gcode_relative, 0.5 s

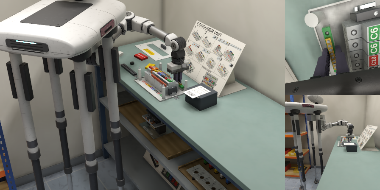R 460 -385 31, 0 0 -100, -76 64 0, 13. Base. Camera -1425 -893 1077, 81 31 -50, 34 -94 -3

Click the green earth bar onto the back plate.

G91 G1 X-0.1 Y0.1 Z-3.0 A0.0 B0.0 C0.0 S27.9
